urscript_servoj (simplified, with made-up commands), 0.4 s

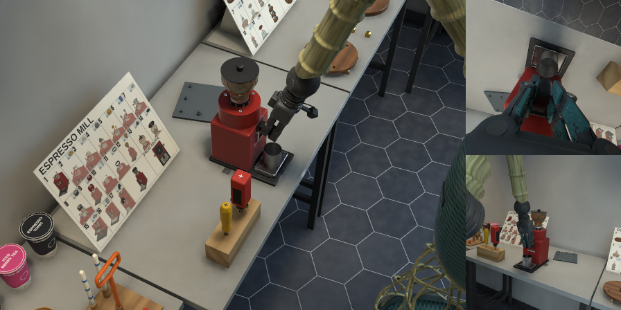R joints 147 -4 -3 129 54 1 141, 640 -247 162, 32 -9 -94, 25 97 -1, 25. Torso joints 641. Base. Camera 482 972 1452, 14 -64 -75, -98 -22 0
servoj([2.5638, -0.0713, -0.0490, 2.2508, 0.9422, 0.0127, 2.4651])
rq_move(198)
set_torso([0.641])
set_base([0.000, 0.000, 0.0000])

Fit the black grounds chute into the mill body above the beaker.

servoj([2.5396, -0.0431, -0.0334, 2.2458, 0.9370, 0.0469, 2.4574])
rq_move(220)
set_base([0.000, 0.000, 0.0001])
